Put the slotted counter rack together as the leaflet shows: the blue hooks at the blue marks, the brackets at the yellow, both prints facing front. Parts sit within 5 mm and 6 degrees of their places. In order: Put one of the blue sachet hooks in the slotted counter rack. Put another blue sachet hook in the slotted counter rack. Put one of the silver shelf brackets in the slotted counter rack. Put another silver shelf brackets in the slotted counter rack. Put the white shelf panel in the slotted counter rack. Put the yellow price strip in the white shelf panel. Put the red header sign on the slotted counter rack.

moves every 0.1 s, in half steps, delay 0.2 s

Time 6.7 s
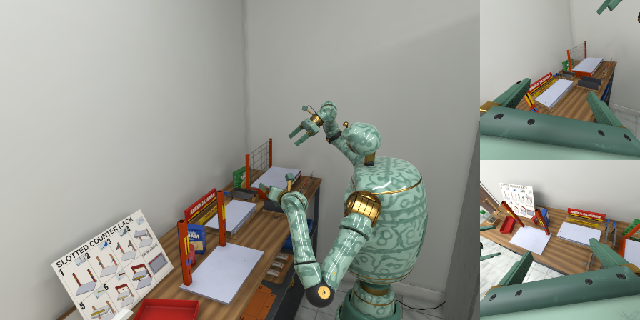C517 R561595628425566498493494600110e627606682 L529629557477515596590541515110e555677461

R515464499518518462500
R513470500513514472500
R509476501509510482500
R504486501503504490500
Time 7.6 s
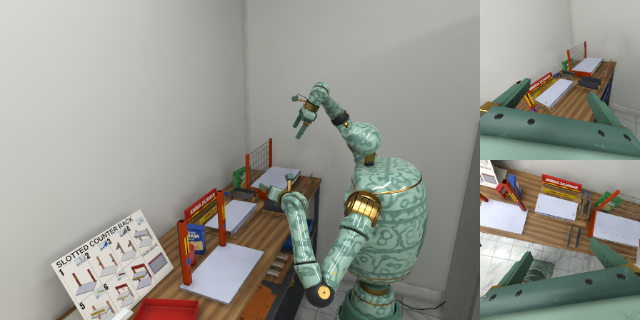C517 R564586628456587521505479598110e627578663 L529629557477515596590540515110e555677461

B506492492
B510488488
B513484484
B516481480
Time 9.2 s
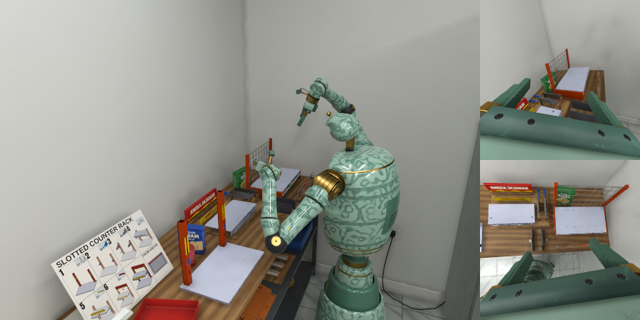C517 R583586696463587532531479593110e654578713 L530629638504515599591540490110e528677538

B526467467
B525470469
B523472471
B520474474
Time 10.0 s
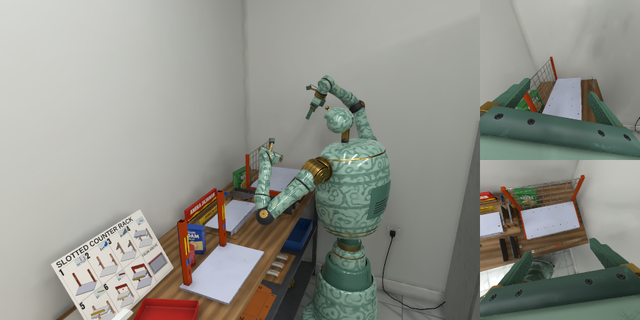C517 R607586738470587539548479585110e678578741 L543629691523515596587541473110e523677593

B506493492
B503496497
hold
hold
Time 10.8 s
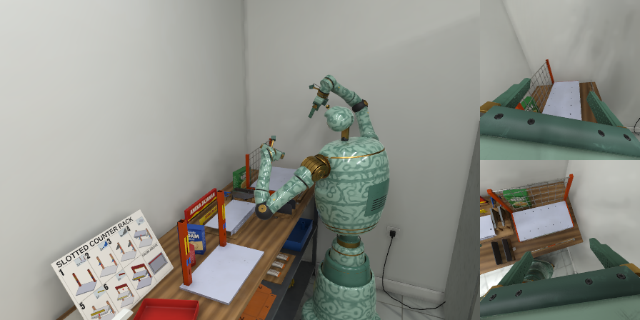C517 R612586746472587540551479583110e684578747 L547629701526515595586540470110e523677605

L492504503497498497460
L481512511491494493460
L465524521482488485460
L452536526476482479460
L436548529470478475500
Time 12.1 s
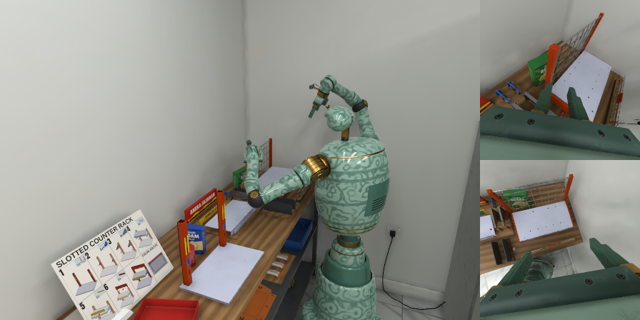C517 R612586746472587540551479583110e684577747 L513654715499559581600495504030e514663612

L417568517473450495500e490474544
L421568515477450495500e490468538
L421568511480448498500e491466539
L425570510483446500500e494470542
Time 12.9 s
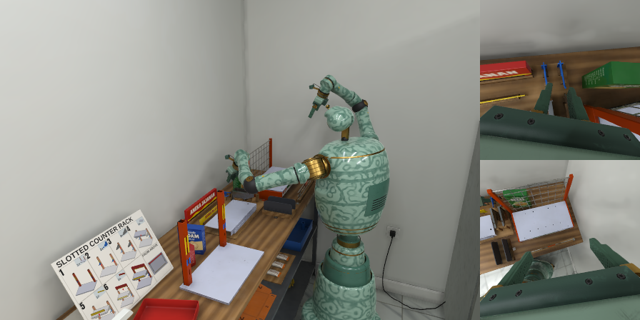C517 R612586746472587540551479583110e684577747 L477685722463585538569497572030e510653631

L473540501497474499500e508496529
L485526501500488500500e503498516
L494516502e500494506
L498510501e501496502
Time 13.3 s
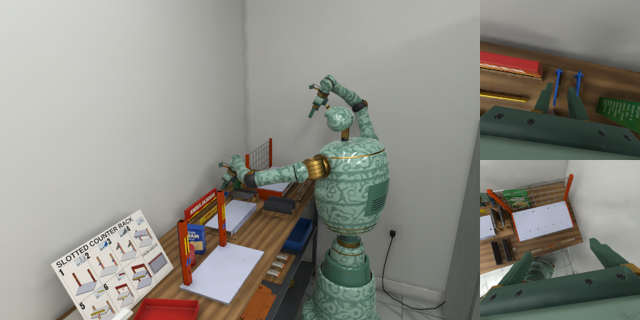C517 R612586746472587540551479583110e684578747 L468698722456587522545500589030e511651641

L500504500500500500500e501496502
L502502499e498498501
hold
hold
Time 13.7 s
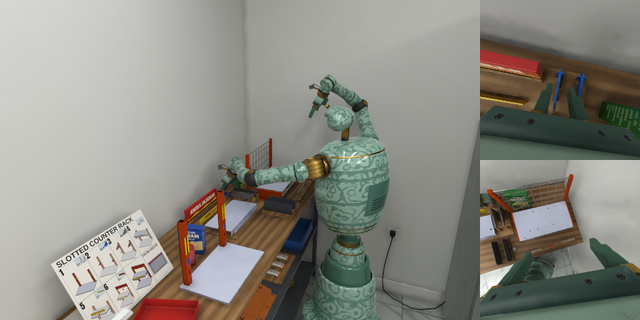C517 R612586746472587540551479583110e684577747 L467700723456587522544500590030e511649642

hold
hold
hold
L497508499
L494520500498498501500e505502507
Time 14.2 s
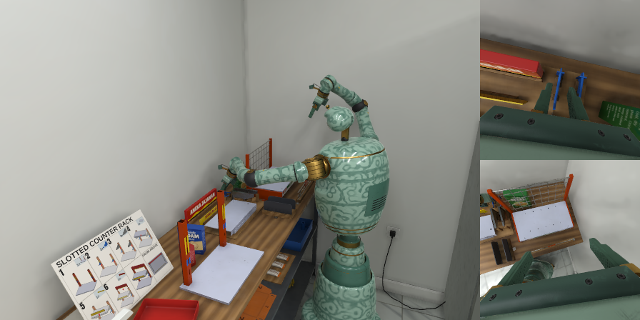C517 R612586746472587540551479583110e684578747 L467700722456587522544500590030e511649641

L490532501e505500513
L488536502e505500513
L492532503e504504511
L496522501e503504509
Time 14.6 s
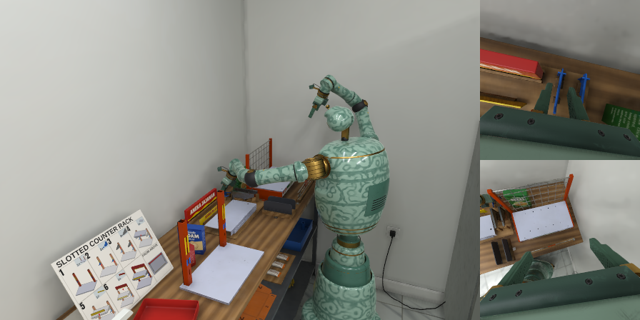C517 R612586746472587540551479583110e684578747 L465705723456587521543501590030e512650643

L497512499
hold
hold
hold
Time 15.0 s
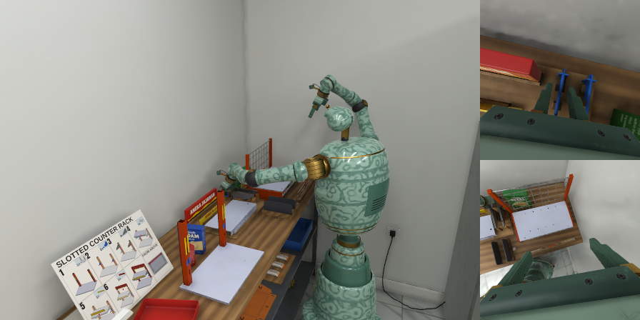C517 R612586746472587540551479583110e684577747 L464710723455587521543501590030e513650645

hold
hold
L502498499
hold
hold
L500498500500500500470
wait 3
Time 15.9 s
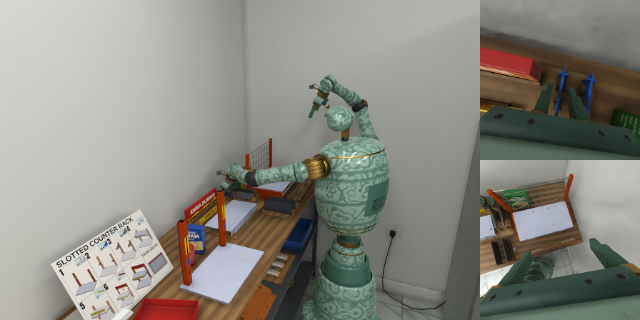C517 R612586746472587540551479583110e684578747 L464710723455587521543501590022e513650645

hold
hold
L502488499
L502472499
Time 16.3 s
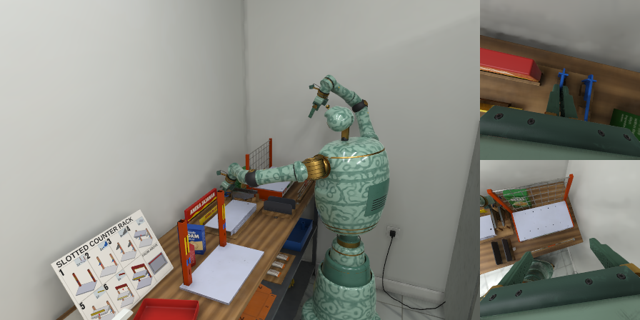C517 R612586746472587540551479583110e684578747 L464710723456587521543501590004e513650645

L500450500
L497432499
L497412497
L495400493499502498500
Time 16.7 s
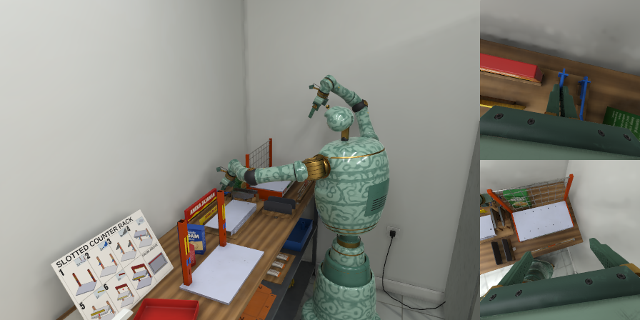C517 R612586746472587540551479583110e684578747 L464702723455587521543501590004e512648644

L495394487499504498500
L496394482500506500500
L499396473500510500500
L506400462500512500500
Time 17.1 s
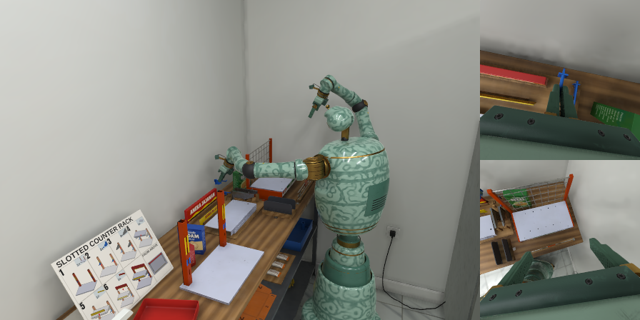C517 R612586746472587540551479583110e684578747 L463681721456587522545500589004e509638641

L510410445500516500500
L515424433500518500500
L517448428499518498500
L518470432499518498500
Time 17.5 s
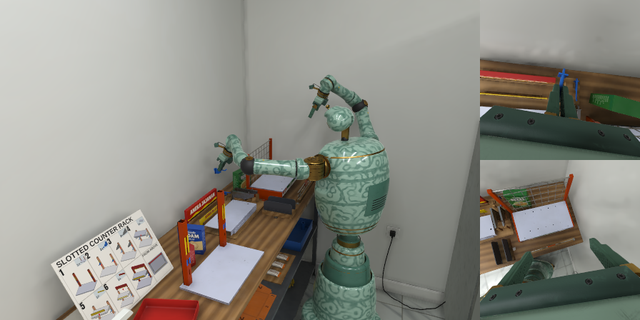C517 R612586746472587540551479583110e684578747 L464660712458587527555501584004e507628631

L514488449499514498500
L508496468500508500500
L505500485500504500500
hold
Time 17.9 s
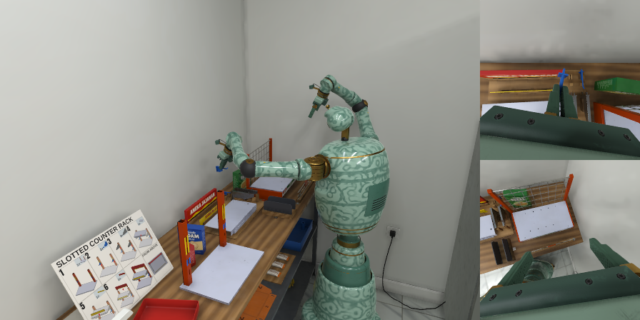C517 R612586746472587540551479583110e684578747 L468655699462587531564500577004e506626616

hold
hold
B498499500
B493496500
B489494500
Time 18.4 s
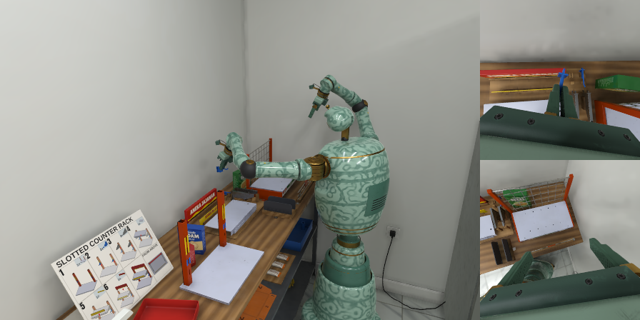C517 R612586746472587540551479583110e684578747 L468655698462587532565500576004e506626614

B492496500
B496501503
B496507509
B494514517
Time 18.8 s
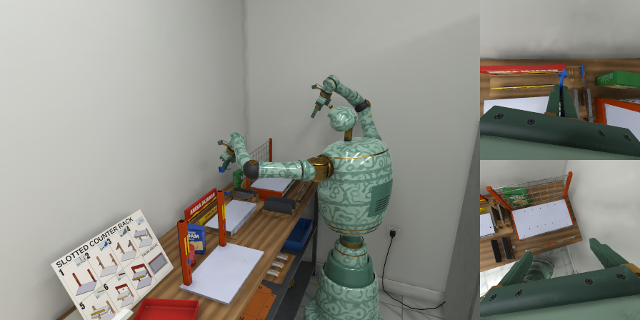C517 R616586744471587540551479583110e688577745 L472654696462587532565500576004e510626612

B490520525
B487525532
B484530538
B482534543
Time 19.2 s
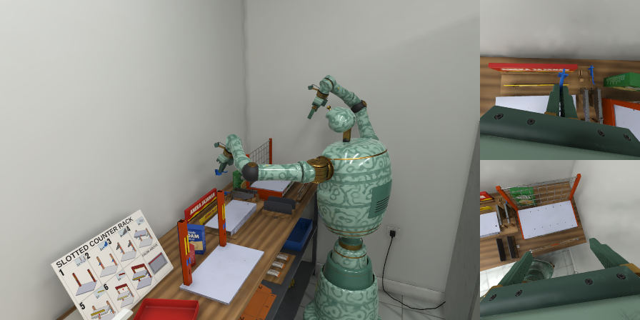C517 R607586738470587538547479586110e679578742 L466655683461587529561501580004e508626600

B481537547
L501498496 B479540550
B478541552
B478541552
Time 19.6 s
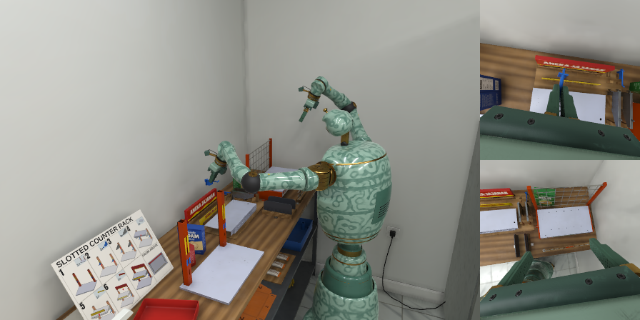C517 R588586717465587534536479591110e659578730 L455655644457587524550500587004e507626568

B478540551
B479538548
B481535545
B484532540
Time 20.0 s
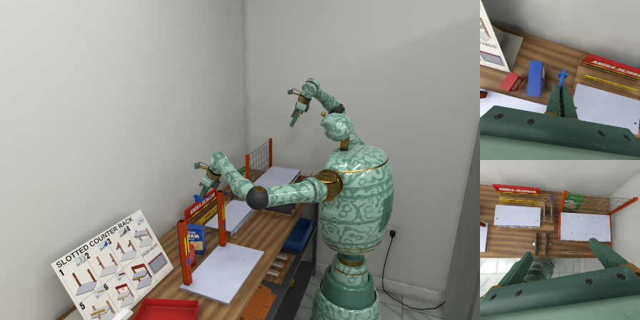C517 R568586688460587528521479595110e636578713 L448655595454587518536500593004e512626528

B486528535
B488523529
B491517521
B495511513
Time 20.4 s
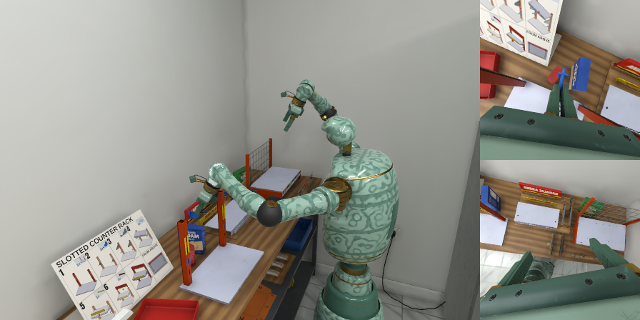C517 R556586664457587523509479597110e620577696 L448655557452587512524500597004e520626498

hold
hold
hold
hold
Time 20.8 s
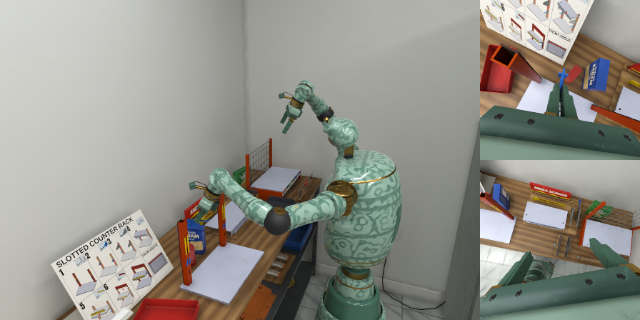C517 R552586654456587521505478598110e615577690 L449655543452587510520500598004e524626487

hold
hold
hold
hold
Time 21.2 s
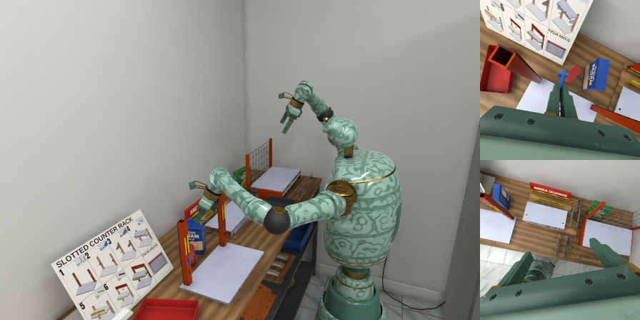C517 R552586655456587521505479598110e615578690 L449655543452587510520500598004e523626488

hold
hold
L506506492
L511514483500502500500
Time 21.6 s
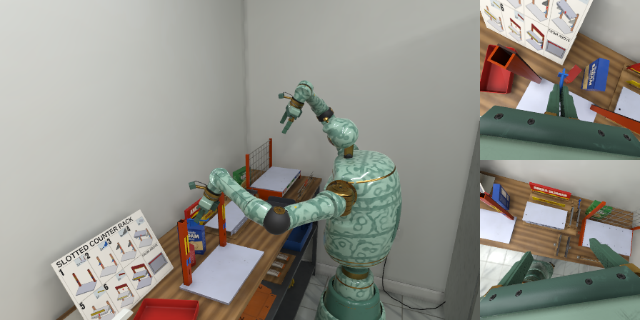C517 R552586655456587521505479598110e615578690 L449655543452587510520500598004e523626488

L520528467500506500500
L530542453500510500500
L536552440502512499500
L537560432502516499500
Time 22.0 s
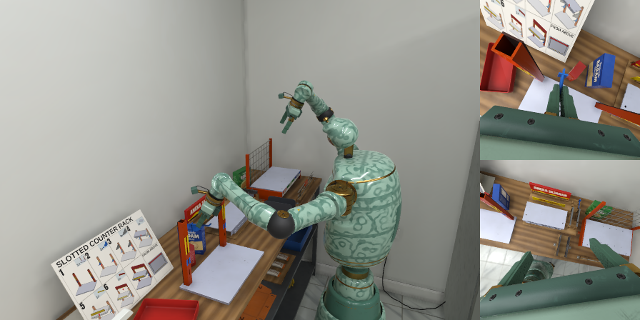C517 R552586655456587521505479598110e615578690 L452660538452587511523501597004e526628484

L533568427500518500500
L523572428500518500500
L503570437500518500500
L486566450500516500500
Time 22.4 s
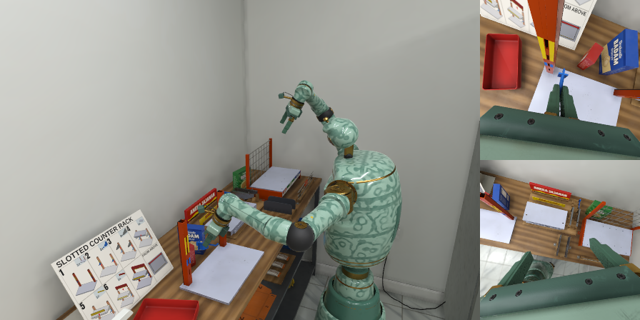C517 R552586655456587521505479598110e615578690 L460674524453587517534500594004e539631470

L476550468500510500500
L472532487500506500500
L478514499
L487504505
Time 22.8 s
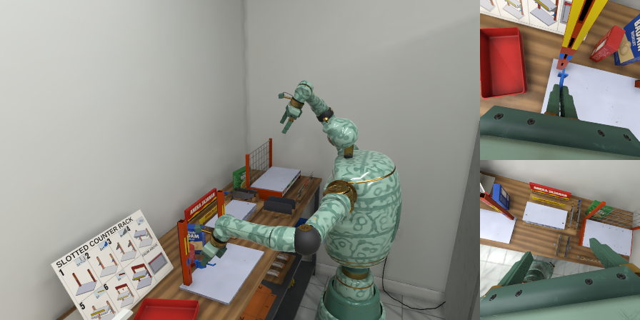C517 R552586655456587521505479598110e615578690 L456686515456587522544500590004e544633467

L491500505
L494498502
L498498501
hold
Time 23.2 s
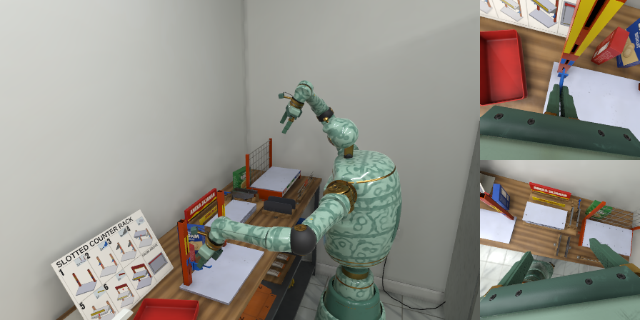C517 R552586655456587521505479598110e615578690 L453688515456587522544500590004e541634469

hold
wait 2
L498498501
L497498503
L496498508
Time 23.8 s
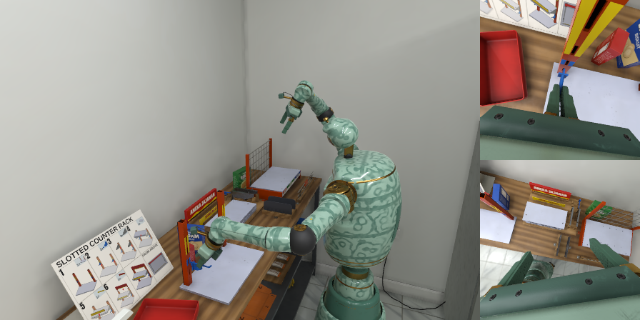C517 R552586655456587521505479598110e615578690 L453688515456587522544500590004e540634469

L494498508
L494498508
L494498506
L493498505
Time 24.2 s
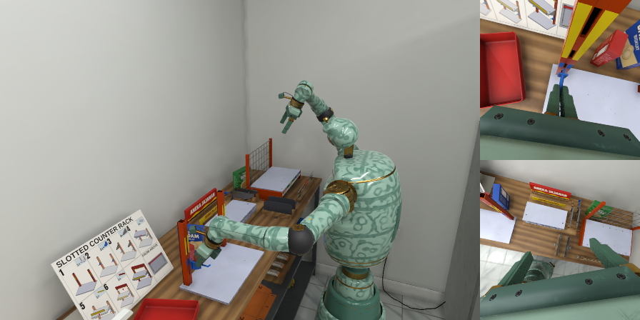C517 R552586655456587521505479598110e615578690 L452688517456587522544500590004e539634470

L491498505
L491500505
L493500505
L495500504
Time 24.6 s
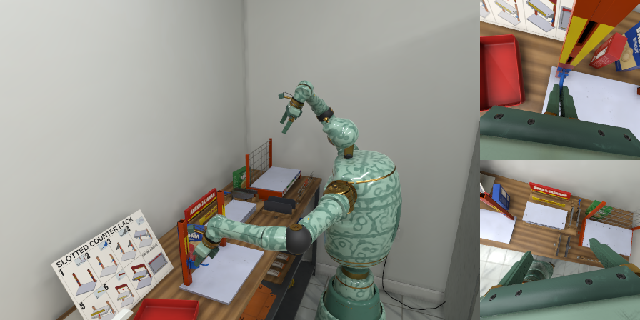C517 R552586655456587521505479598110e615578690 L450688518456587522544500590004e538635472

L497504503
L498506501
L500508500
L500508500
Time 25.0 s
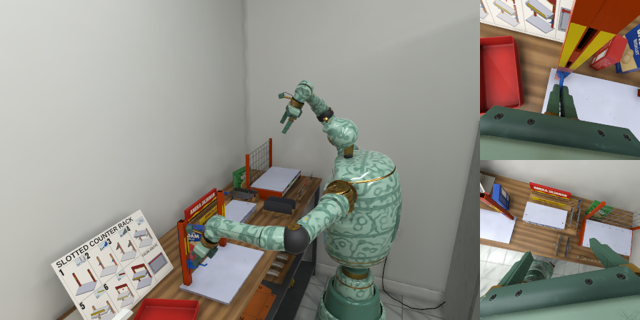C517 R552586655456587521505479598110e615578690 L448688519456587522544500590004e536635473

L500508500
L500506500
hold
L502500499
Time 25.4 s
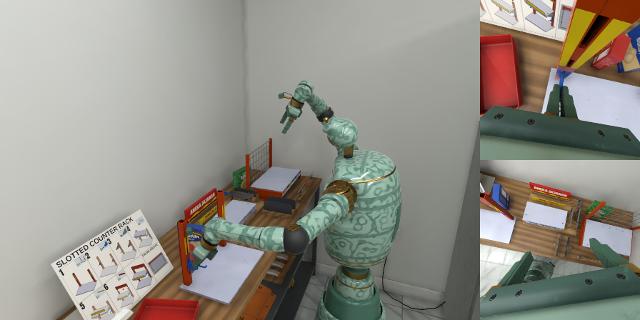C517 R552586655456587521505479598110e615578690 L448690519456587522544500590004e536636473

hold
hold
L502500499500500500526
hold
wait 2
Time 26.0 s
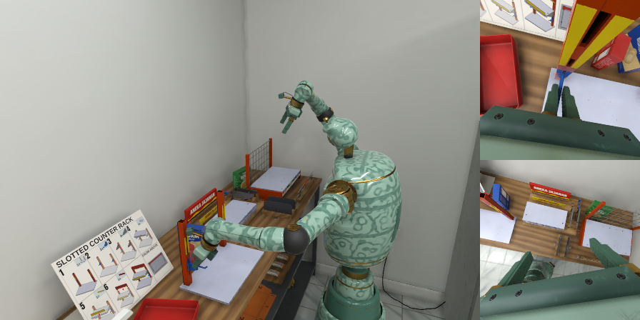C517 R552586655456587521505479598110e615578690 L448691519456587522544500590025e536636473

R502496499 L504496499
R502488499 L509488497
R502474499 L518476491
R502460499 L527462486
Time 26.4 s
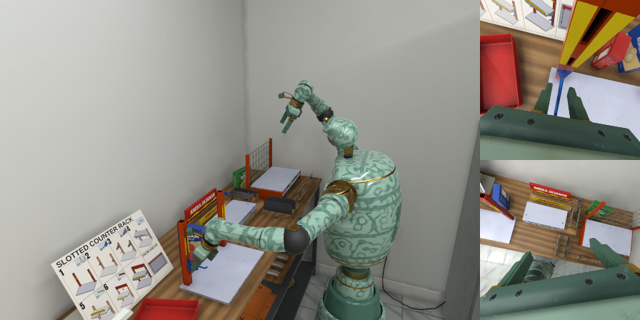C517 R552585655456587521505479598110e615577690 L449690518456587522544500590030e536636473

R503450501 L534446482501498497500
R503448501 L536432481502496495500
R500456500 L527420482505494490500
R500470500 L516412484508488480500
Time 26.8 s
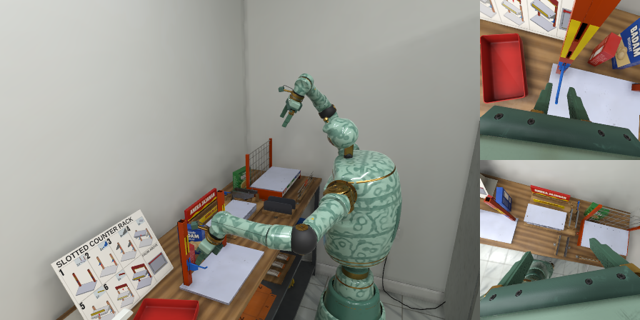C517 R552576655456587521505479598110e617573686 L455681515456587522543499590030e541633469

R500484500 L499422485508482476500
R501494502 L486442490505480477500
L483464493502480482500
L486482496500484489500
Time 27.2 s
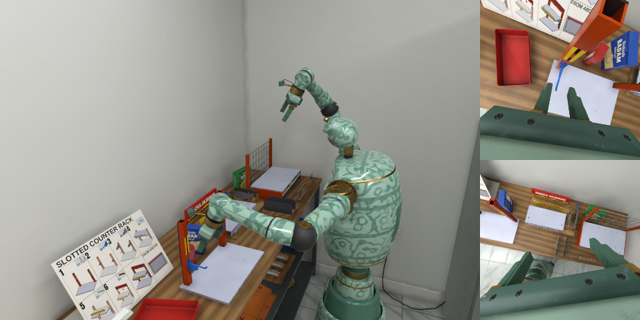C517 R552571655456587521505479598110e618569681 L457664512465591523533489594030e541630469

L490494497501490496500
hold
hold
hold
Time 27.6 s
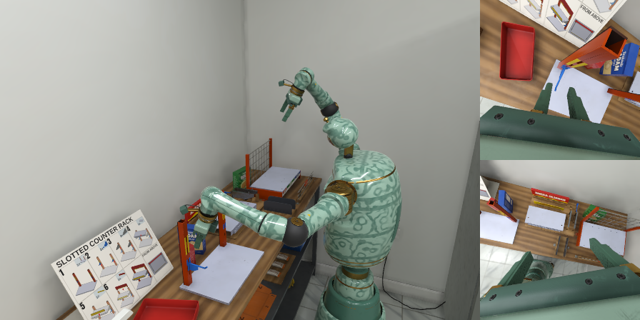C517 R552571655456587521505479598110e618569681 L454660511470593521523486596030e535629474

B501498496
B503491485
B506481469
B510471454
B512464442
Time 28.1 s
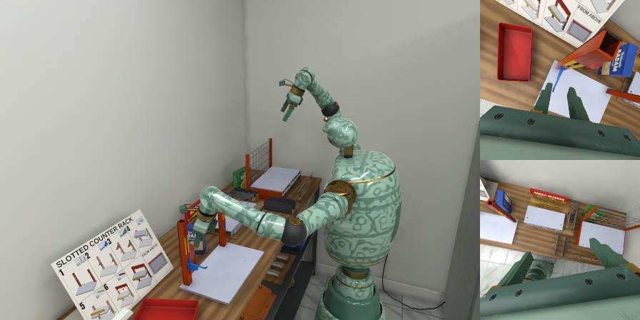C517 R554571657457587522507478597110e621569683 L453661515470593522525486596030e533629478

B512460435
B513458432
B513458433
B511462440
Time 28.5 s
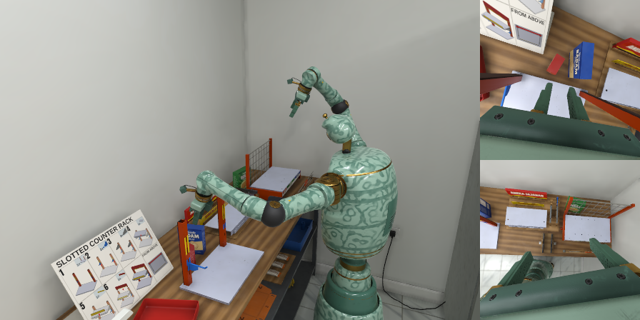C517 R571571685461587529523479595110e641569698 L448661562474593526540486590030e521629510

B510469450
B508478463
B504487480
B503494491
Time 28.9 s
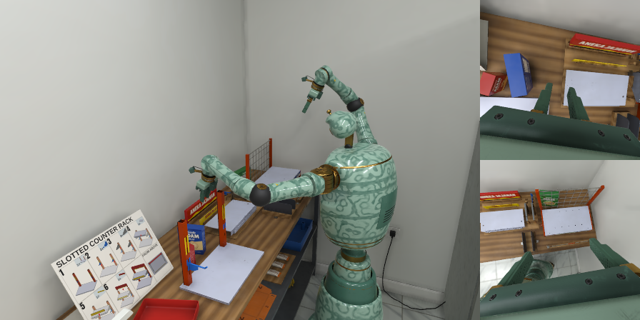C517 R595571712466587535540479589110e666569711 L452660612479593530556487582030e514629548

B505494488
B510490477
B515484466
R504502511 B519479457
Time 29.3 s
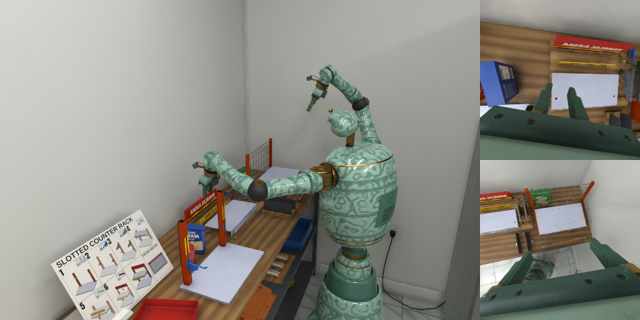C517 R601571716468587537544479587110e673569714 L453661625481593531560486579030e512629559

L503498503 B522475449
B524473444
B524472443
B524472443
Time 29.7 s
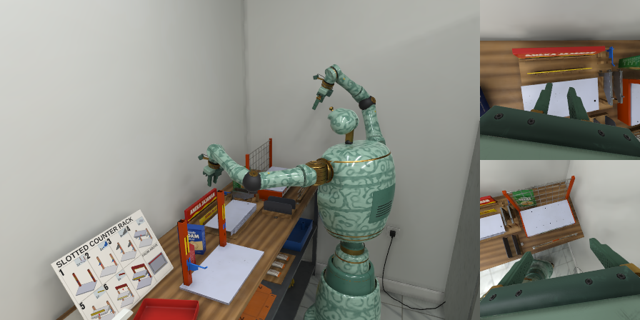C517 R617571733473587541555479581110e687569721 L458661661485593533570486570030e508629587

B523473447
B520477453
B516482462
B512487473
